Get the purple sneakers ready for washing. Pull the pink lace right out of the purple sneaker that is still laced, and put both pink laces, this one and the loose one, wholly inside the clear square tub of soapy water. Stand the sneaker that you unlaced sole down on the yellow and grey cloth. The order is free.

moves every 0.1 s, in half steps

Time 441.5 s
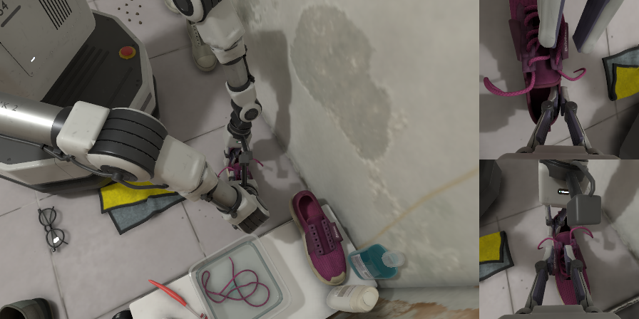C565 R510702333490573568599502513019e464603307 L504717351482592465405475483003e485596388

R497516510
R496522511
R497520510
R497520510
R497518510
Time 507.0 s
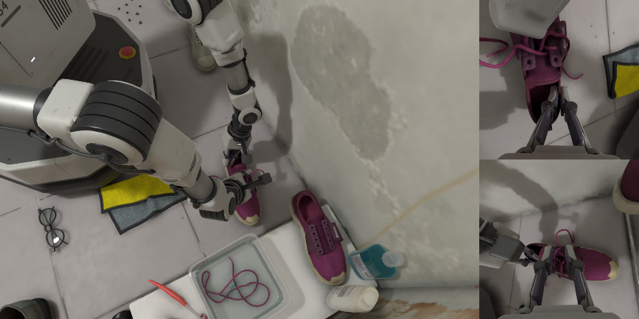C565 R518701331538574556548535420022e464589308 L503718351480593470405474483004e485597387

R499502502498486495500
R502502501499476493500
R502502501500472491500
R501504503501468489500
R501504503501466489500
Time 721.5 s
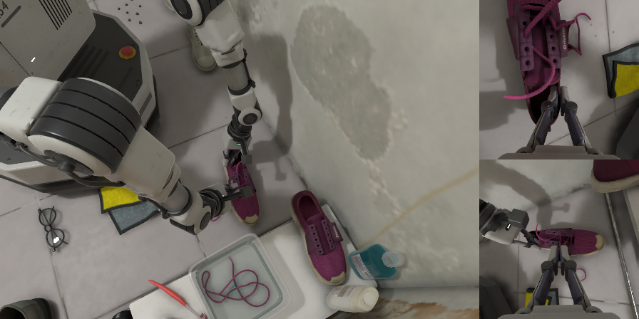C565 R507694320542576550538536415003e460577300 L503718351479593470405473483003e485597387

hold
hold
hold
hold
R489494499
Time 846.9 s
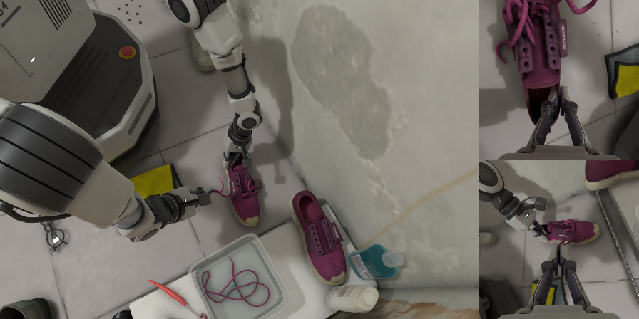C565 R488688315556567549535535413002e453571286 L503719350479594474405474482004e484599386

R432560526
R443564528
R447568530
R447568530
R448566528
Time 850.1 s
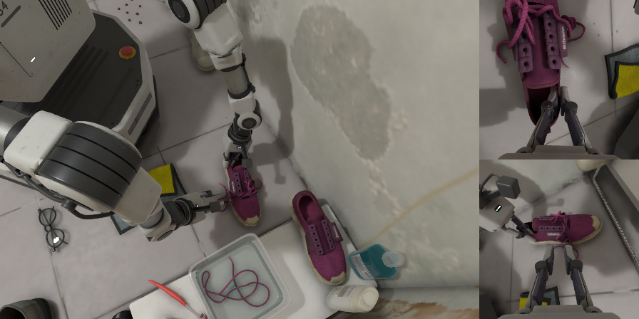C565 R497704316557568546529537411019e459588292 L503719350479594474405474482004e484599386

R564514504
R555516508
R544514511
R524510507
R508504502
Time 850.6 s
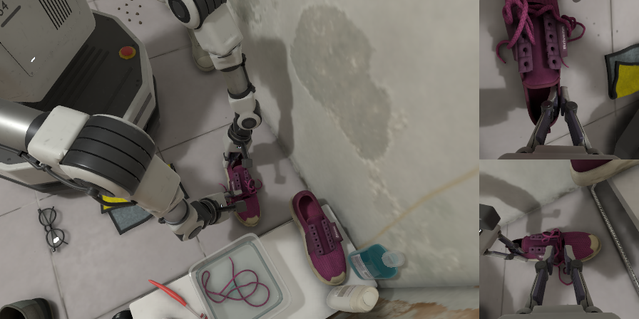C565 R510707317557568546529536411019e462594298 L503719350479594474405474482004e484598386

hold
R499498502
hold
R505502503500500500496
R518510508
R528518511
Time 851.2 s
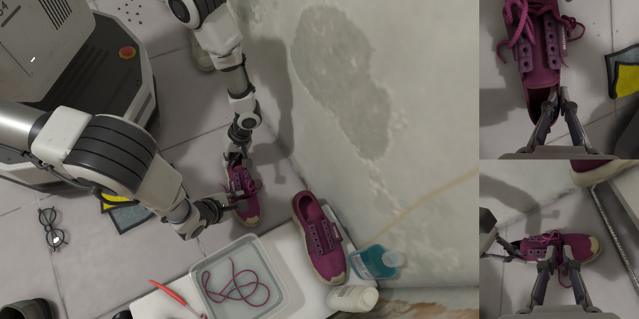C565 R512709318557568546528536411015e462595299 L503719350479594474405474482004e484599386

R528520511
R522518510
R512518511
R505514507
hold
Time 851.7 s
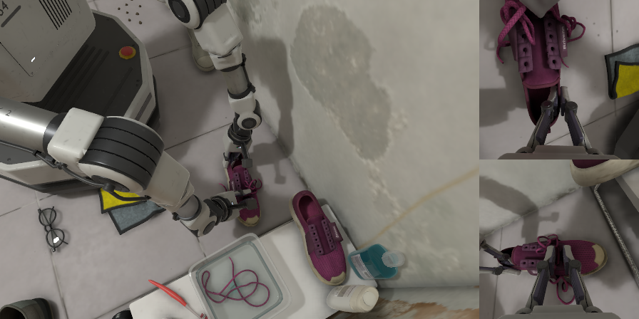C565 R517714321557568546529537411015e463601302 L503719350479594474405474482004e484598386

hold
R500498500
hold
R499500502500500500486
R497500501
R493498501
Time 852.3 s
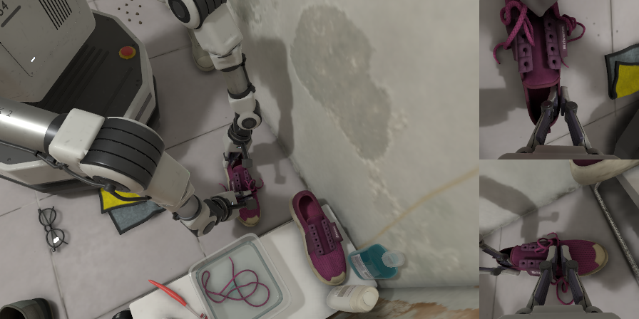C565 R517714321557568546528537411003e463602302 L503719350479594474405474482004e484599386

hold
hold
hold
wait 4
R501486498
R503476495
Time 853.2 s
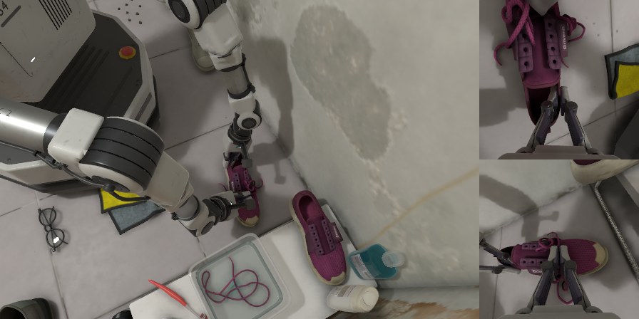C565 R516713321557568546528537411002e463601302 L503719350479594474405474482004e484598386

R503480495
hold
hold
hold
R500482496
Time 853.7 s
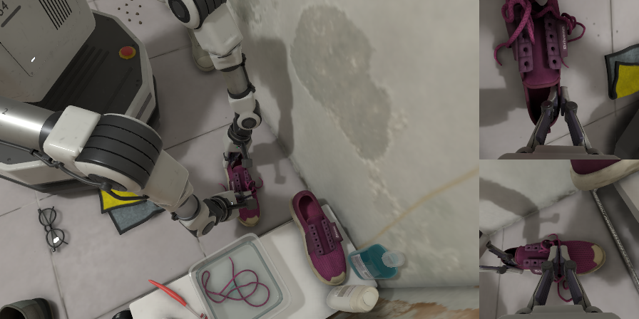C565 R517711320557568546528537411002e463599301 L503719350479594474405474482004e484598386

R500470491
R500474491
hold
R498496499
hold
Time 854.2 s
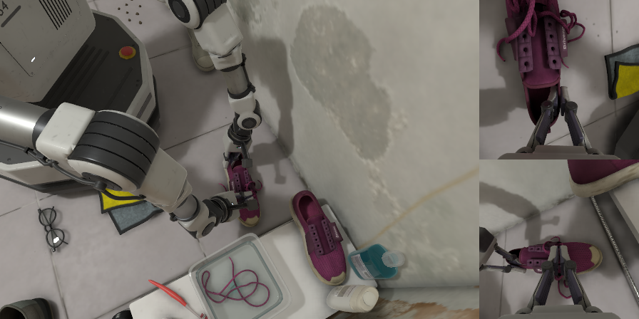C565 R517707319557568546528537411002e463595300 L503719350479594474405474482004e484598386

hold
R500486496
R502474492
R503468490
R502474492
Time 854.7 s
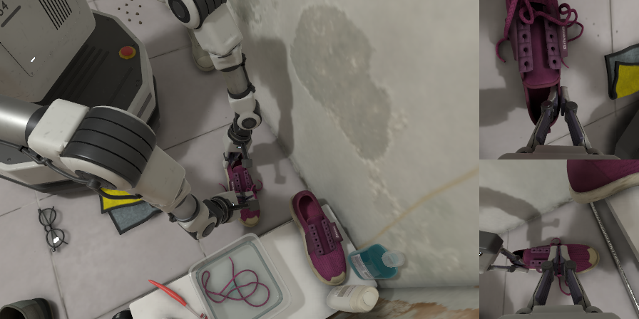C565 R518703317557568546528536411002e462591300 L503719350479594474405474482004e484598386

R501486494
R501494498
hold
hold
hold
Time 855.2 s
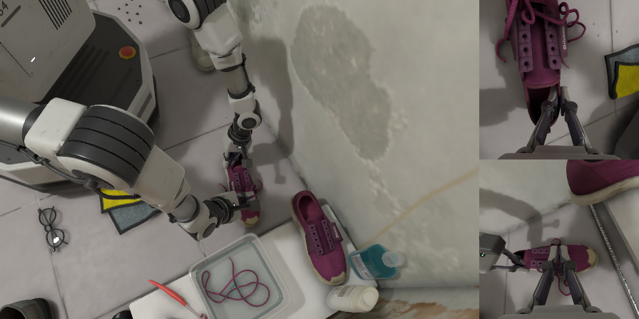C565 R518702317557568546528537411002e462590299 L503719350479594474405474482004e484598386

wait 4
R498494499
R499482493499502497500
R502468488
R503464486501500498500
R501466489
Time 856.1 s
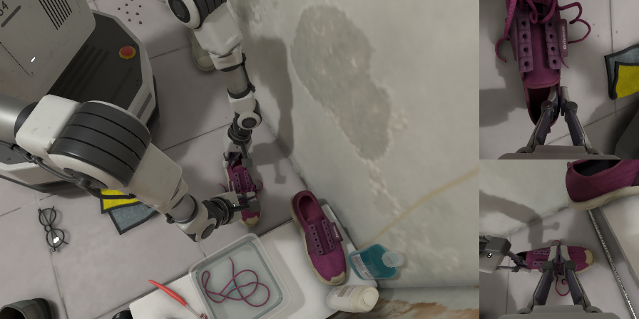C565 R518697315558567546528536411002e461586298 L503719350479594473405474482004e484598386

R501480494
R499490497
hold
hold
hold
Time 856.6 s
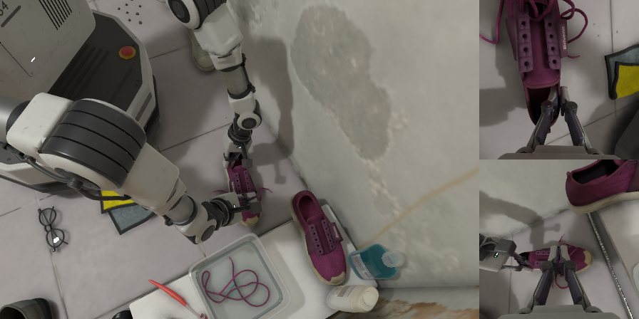C565 R518695314558567546528537411002e460584297 L503719350479594474405474482004e484598386

hold
hold
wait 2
R501482494499502497500
R501468489
R502464488501500498500
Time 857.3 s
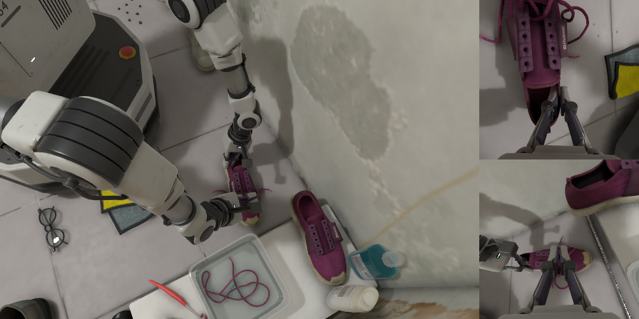C565 R518692313559566545528536411002e460581297 L503719350479594474405474482004e484598386

R501470489501500498500
R501480494
hold
hold
hold
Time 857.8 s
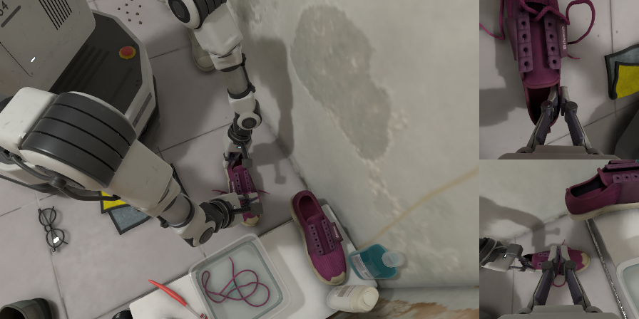C565 R519688312560566546528536411002e459578296 L503719350479594474405474482004e484598386

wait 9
R499494497
R502480492501500498500
R502464488502502497500
R502458485502502497500
R501464487
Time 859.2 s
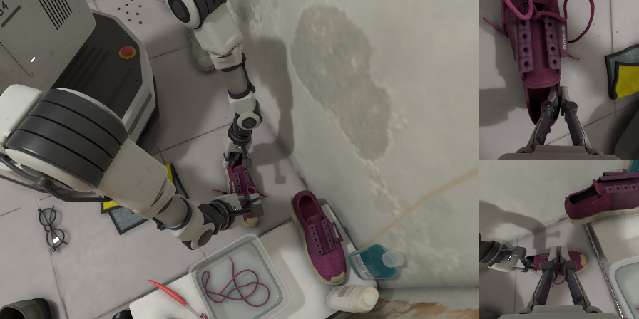C565 R519682309562564546528536411002e457574294 L503719350479594474405474482004e484598386

R502478492501500498500
R501490498
hold
hold
hold
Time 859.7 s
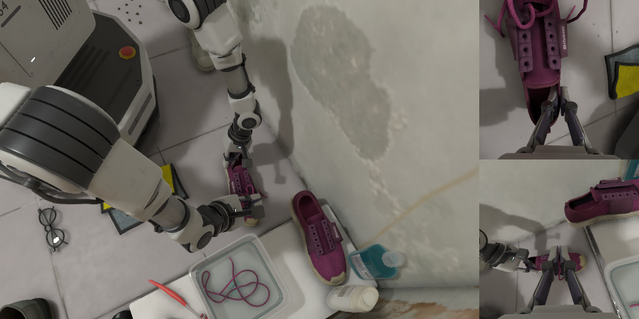C565 R520680308562563546528537411002e456572293 L503719350479594474405474482004e484598386

R499478493499502497500
R502458485500502496500
R503450483500502496500
R502458485502500497500
R500476491
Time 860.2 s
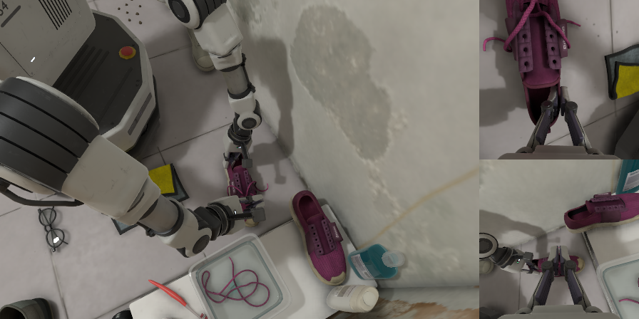C565 R520671305564561546528537411002e453566291 L503719350479594474405474482004e484599386

hold
R500498500
hold
hold
hold
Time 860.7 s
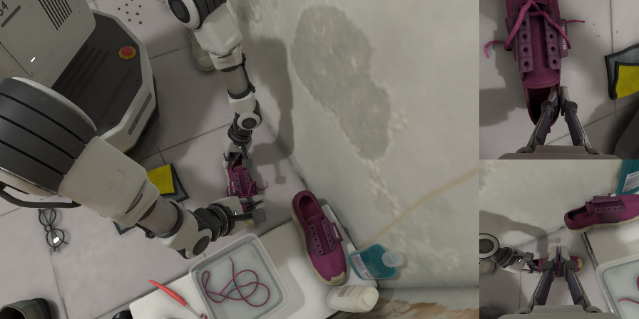C565 R520670305564561546529537411002e452566290 L503719350479594474405474482004e484598386

hold
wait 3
R501478494499502497500
R503458486500502496500
R503450483500502496500
R502458485502502497500
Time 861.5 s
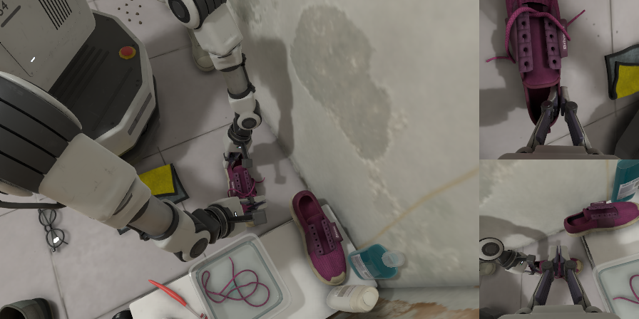C565 R521664302566560545528536411002e450561289 L503719350479594474405474482004e484599386

R502474492
hold
hold
hold
hold
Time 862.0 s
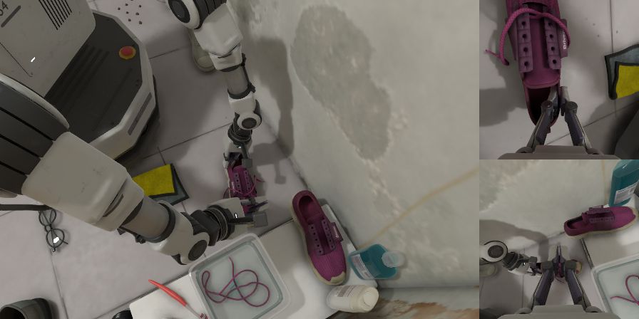C565 R521661301567559545528537411002e449559288 L503719350479594474405474482004e484598386

hold
hold
hold
hold
hold
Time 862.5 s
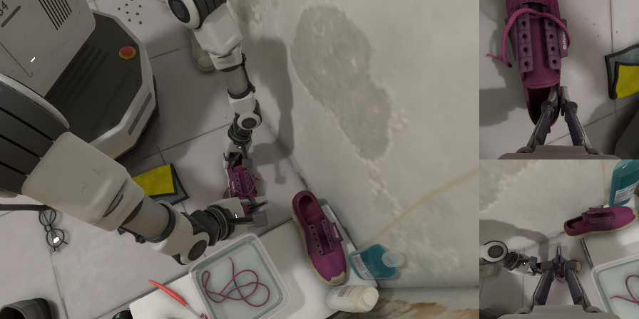C565 R521661301567559545528537411002e449559288 L503719350479594474405474482004e484598386

hold
hold
hold
hold
R501470489500502496500
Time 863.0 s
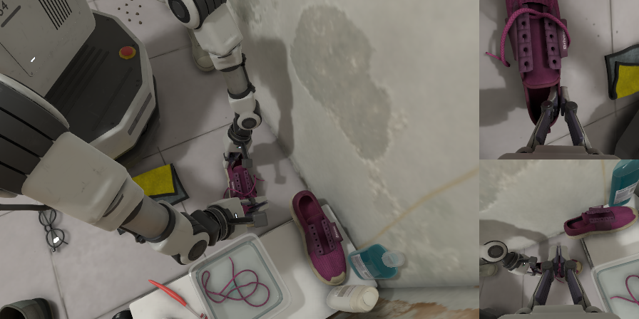C565 R521661301567559545528537411002e449559288 L503719350479594474405474482004e484598386

R504442477502502492500
R504424472503502490500
R505422471503504490500
R503430474502504492500
R502444480501502494500
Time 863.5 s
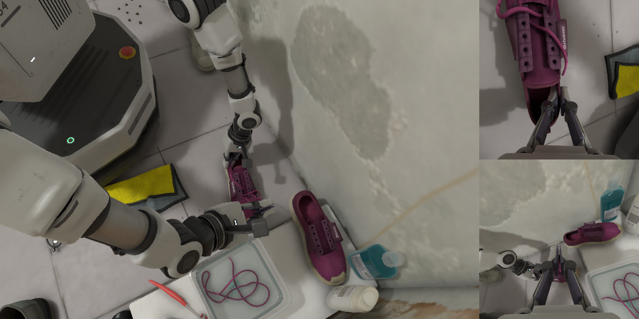C565 R522644294572553545528537411002e440550283 L503719350479594474405474482004e484599386

R501466489
hold
hold
hold
hold
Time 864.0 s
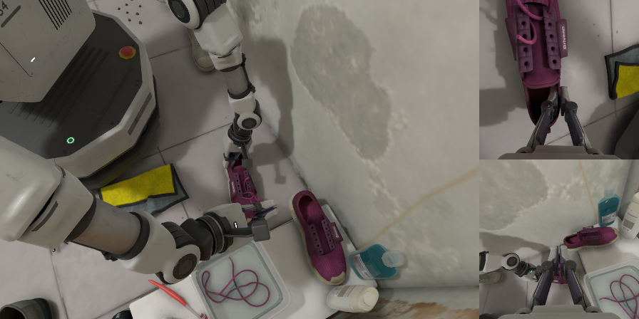C565 R522640293573551545528536411002e438548282 L503719350479594474405474482004e484599386

hold
hold
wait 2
R501482494502502497500
R501468489
R502462488500502496500
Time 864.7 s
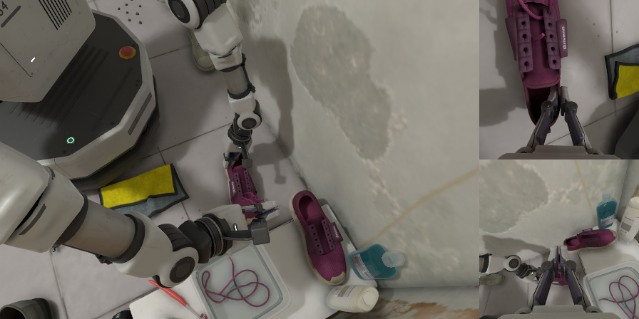C565 R523636291575550544528537411002e436547281 L503719350479594474405474482004e484599386

R501468489500502496500
R501480494
hold
hold
hold
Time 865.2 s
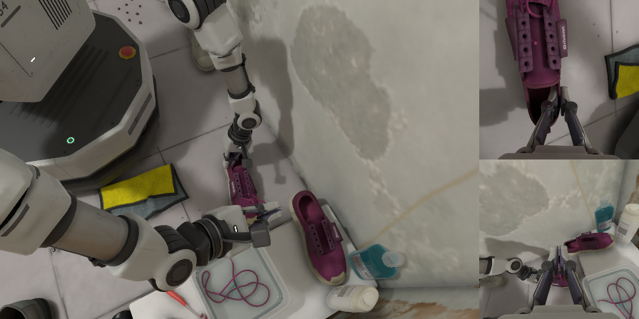C565 R523633290576548544528537411002e434545281 L503719350479594474405474482004e484599386

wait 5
R500486496501500498500
R500472491500502496500
R501468489500502496500
R502474492
R500484496501500498500
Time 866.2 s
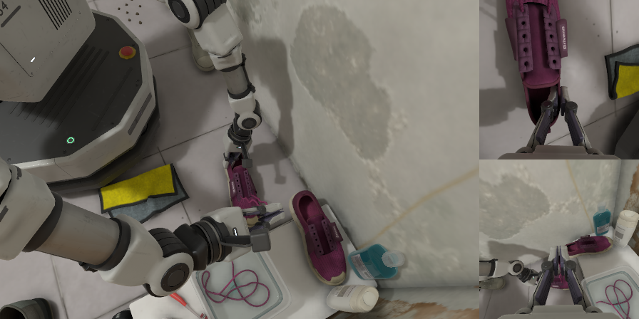C565 R523628288577546543528536411002e432543280 L503719350479594474405474482004e484599386

hold
R499498502
hold
hold
hold
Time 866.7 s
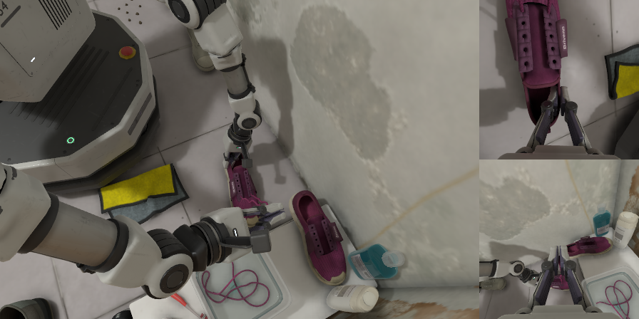C565 R523628288577546544528537411002e431543279 L503719350479594474405474482004e484599386

hold
hold
hold
hold
R500486496501500498500
R500472491500502496500
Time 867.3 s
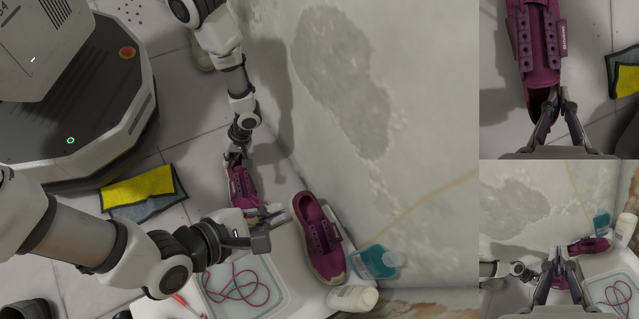C565 R523626287578545544528537411002e431543279 L503719350479594474405474482004e484599386

R501468489
R502472492
R501482494501500498500
hold
hold
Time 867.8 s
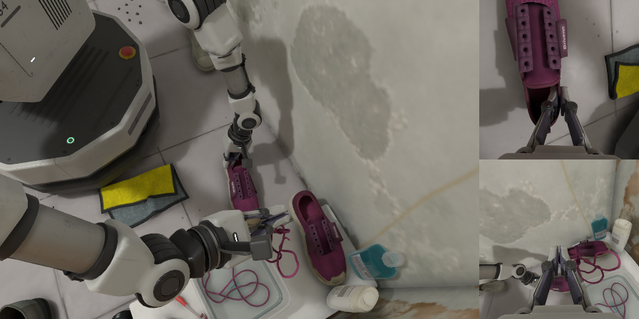C565 R524622286579544543528537411002e428541278 L503719350479594474405474482004e484599386

hold
hold
hold
hold
hold
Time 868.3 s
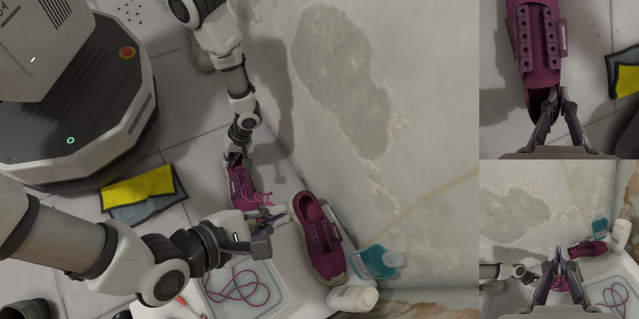C565 R524622286579544543528537411002e428541278 L503719350479594474405474482004e484599386

hold
hold
R500482496501502498500
R501468489
R502462488500502496500
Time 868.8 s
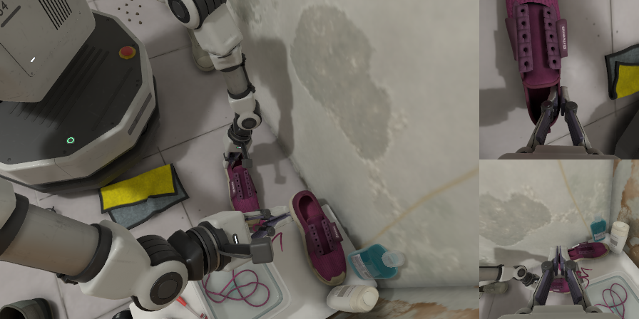C565 R524618284580543543528537411002e427540278 L503719350479594474405474482004e484599386

R503468490
R501482494
hold
R499498502
hold
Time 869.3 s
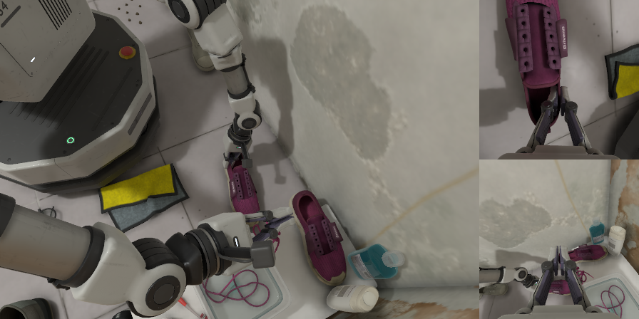C565 R524615283580542542528536411002e425538277 L503719350479594474405474482004e484599386

hold
hold
hold
hold
hold
